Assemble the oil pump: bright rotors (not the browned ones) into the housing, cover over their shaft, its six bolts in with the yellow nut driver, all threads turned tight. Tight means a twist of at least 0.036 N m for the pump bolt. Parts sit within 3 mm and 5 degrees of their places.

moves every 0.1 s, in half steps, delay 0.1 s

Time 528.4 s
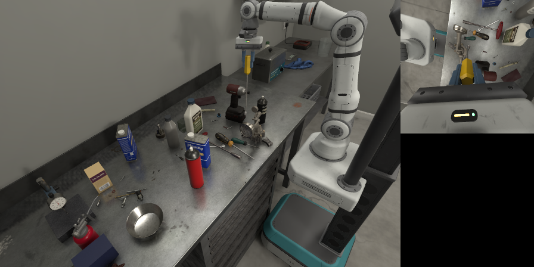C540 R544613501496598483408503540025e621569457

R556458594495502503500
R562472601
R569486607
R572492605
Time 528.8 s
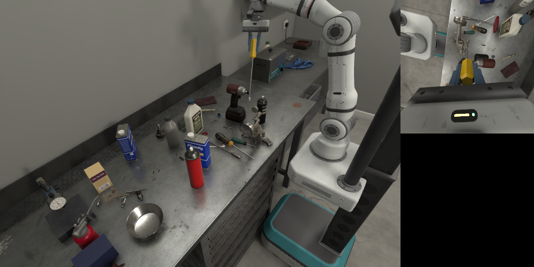C540 R556602522492597479409502541025e619571468

R574502604
R574510604
R573522599500502500500
R566534594498502500500
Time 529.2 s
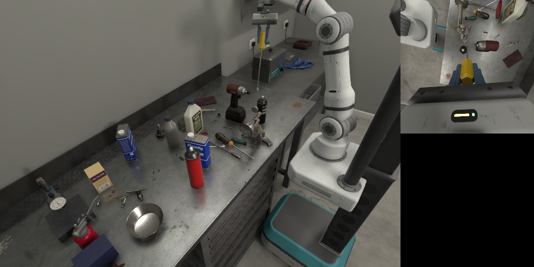C540 R569603541493597479409502541025e619573476

R556552581495502503500
R547572569492504507500
R532590560486508509500
R521596545483510511500
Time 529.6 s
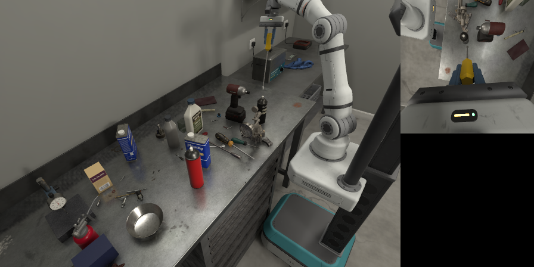C540 R581613557490596476410501543025e621577487

R515600544479510514500
R514596542476510515500
R520590539476512517500
R518588539474514517500
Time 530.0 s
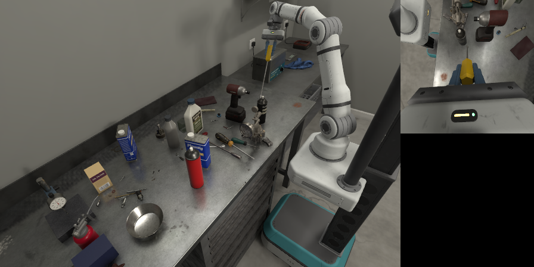C540 R585632567479591463413499549025e622582498

R522586539473514519500
R519586543473512519500
R519588543473512519500
R516584540474512517500
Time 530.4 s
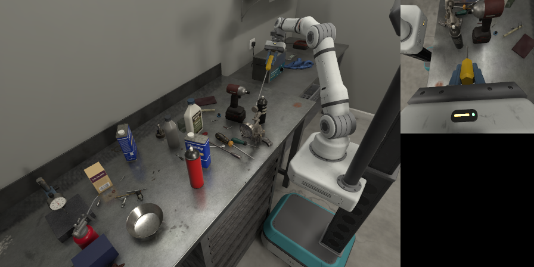C540 R590650575464579450418498557025e626592512

R521582535476514517500
R519576535478512516500
R514570530481510512500
R507562524486506509500
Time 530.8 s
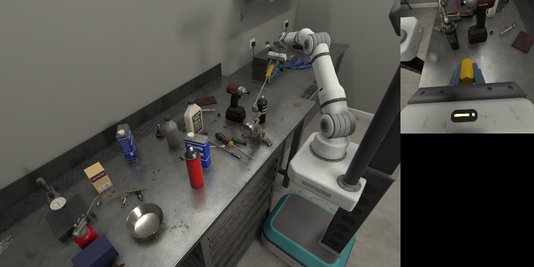C540 R593667582450564442423499564025e630606526

R502546511
R503530503498502502500
R502518498
R502514500
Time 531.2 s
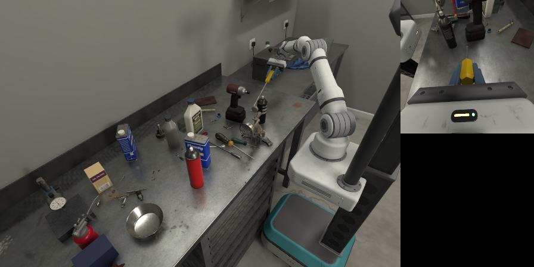C540 R595678585446558439426500567025e631615532

R500506500
hold
hold
R500498500
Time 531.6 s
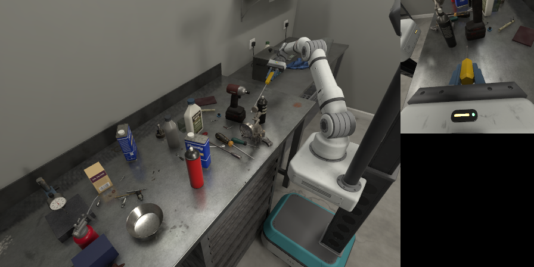C540 R595679585446558439426500567025e631615532

hold
R504506501500500502500
R507512504
R510526510
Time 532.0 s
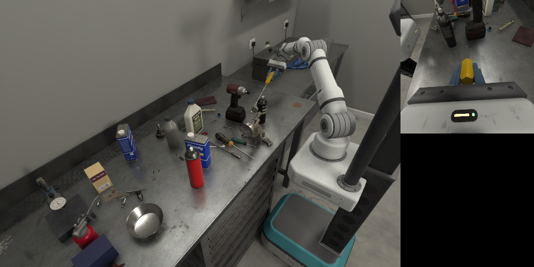C540 R595680585445557439426500567025e632616533

R515538515
R519556518
R520562521
R518566520
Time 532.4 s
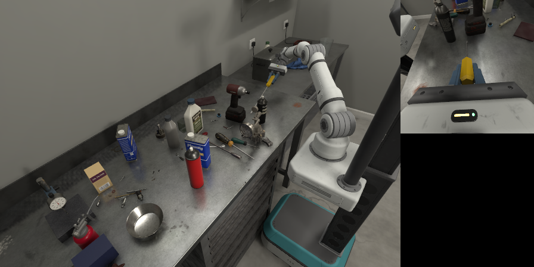C540 R598688588444556439426500567025e633622536

R516568520
R517570514502502498500
R514566511
R510554508
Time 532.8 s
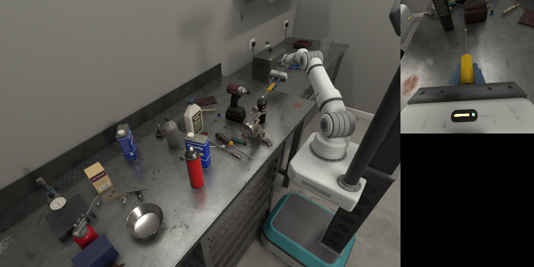C540 R602702592444556439426500567025e635632541

R507546508
R503540505
R503534503
R502528502
